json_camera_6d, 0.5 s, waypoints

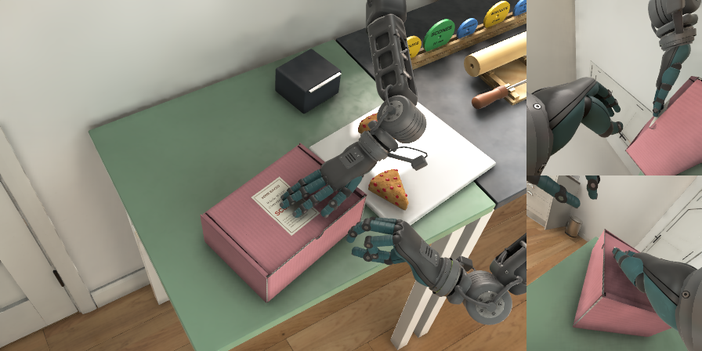R 137 61 1160, -21 69 69, -86 20 -46, 31, tips 55 104 75, 27 144 96, -4 154 100, -18 145 97. L 161 116 987, -90 7 44, 29 84 46, 19, tips 15 -30 124, 24 -63 125, 6 -63 125, -10 -41 66. Base. Camera 1009, -1 -62 -79
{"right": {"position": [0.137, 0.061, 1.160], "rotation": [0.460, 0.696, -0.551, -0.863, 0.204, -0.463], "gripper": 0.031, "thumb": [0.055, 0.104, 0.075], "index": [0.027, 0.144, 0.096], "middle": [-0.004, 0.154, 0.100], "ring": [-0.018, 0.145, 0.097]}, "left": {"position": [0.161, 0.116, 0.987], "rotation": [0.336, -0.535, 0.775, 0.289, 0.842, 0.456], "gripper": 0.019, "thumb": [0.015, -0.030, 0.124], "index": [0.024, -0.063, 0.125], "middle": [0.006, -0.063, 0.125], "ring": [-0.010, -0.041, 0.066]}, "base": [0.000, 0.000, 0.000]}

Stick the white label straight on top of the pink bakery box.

{"right": {"position": [0.166, 0.087, 1.149], "rotation": [0.472, 0.691, -0.547, -0.865, 0.242, -0.440], "gripper": 0.015, "thumb": [0.055, 0.104, 0.074], "index": [0.027, 0.143, 0.096], "middle": [0.009, 0.142, 0.113], "ring": [-0.016, 0.142, 0.101]}, "left": {"position": [0.162, 0.116, 0.987], "rotation": [0.337, -0.535, 0.775, 0.290, 0.841, 0.456], "gripper": 0.019, "thumb": [0.015, -0.030, 0.124], "index": [0.024, -0.063, 0.125], "middle": [0.006, -0.063, 0.125], "ring": [-0.010, -0.040, 0.065]}, "base": [0.000, 0.000, 0.000]}
